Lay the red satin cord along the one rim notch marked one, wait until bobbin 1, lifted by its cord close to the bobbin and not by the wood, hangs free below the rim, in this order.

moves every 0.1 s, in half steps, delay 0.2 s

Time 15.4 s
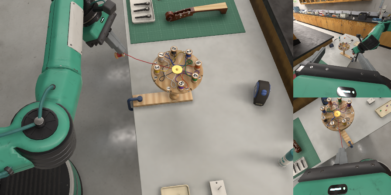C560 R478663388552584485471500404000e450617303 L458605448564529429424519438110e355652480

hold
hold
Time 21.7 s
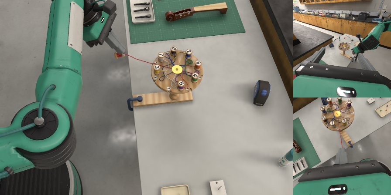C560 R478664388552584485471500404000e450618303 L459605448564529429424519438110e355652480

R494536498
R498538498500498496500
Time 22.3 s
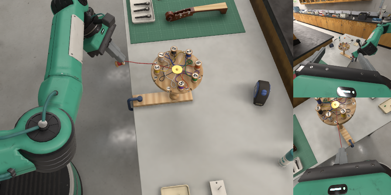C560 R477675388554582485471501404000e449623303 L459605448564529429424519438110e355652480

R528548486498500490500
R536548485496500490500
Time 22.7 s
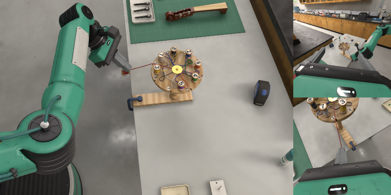C560 R482686387559579483471501404000e448628304 L459605448564529429424519438110e355652480

R544522483500500494500
R540514485
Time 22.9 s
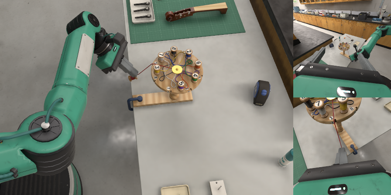C560 R487691385562576481471500404000e447629304 L459605448564529429424519438110e355652480

R528508488
R518504490
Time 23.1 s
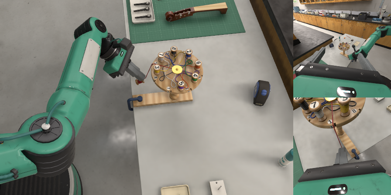C560 R493693383564575481471501404000e447630303 L459605448564529429424519438110e355652480

hold
L498498498
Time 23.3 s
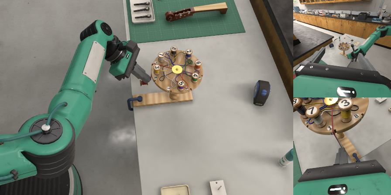C560 R496694382564574481471501404000e447631303 L458605448564529429424519438110e355652480

hold
hold
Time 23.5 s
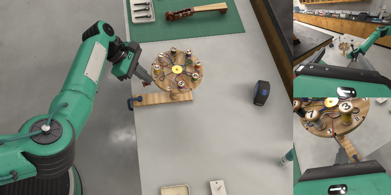C560 R498694382565574481471501404000e447630303 L458605448564529429424519438110e355653480

R486500502
R474496506502500504500
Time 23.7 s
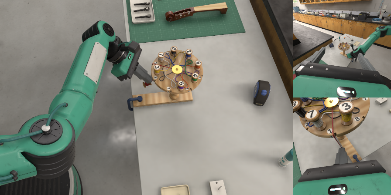C560 R498694382565574481471501404000e447630303 L458605448564529429424519438110e355653480

R458486509502500508500
R446476511502500510500
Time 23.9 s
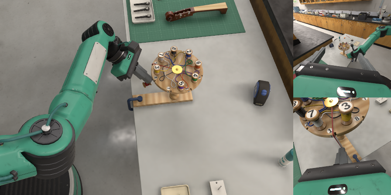C560 R497694382565574481471501404000e447630303 L458605448564529429424519438110e355653480

R442464515504498510500
R446456513504500510500
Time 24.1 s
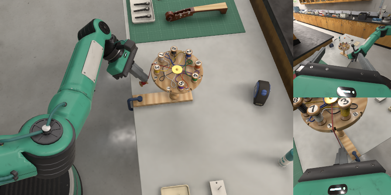C560 R493693383563576482471501404000e447630303 L459605448564529429424519438110e355653480

R454448509502500510500
R462444507502500510500
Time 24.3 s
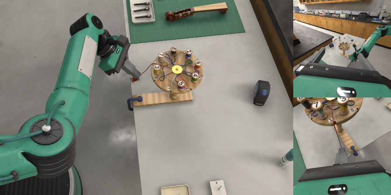C560 R486689385560578483472501404000e448629303 L459605449564529429424519438110e355653480

R472442506502500510500
R480444502502500508500
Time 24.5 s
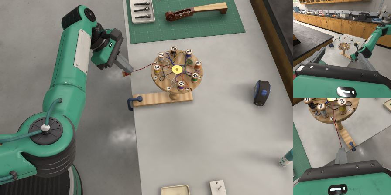C560 R481684386557581484472501404000e448627303 L458605448564529429424519438110e355653480

R488448500502500504500
R494454498
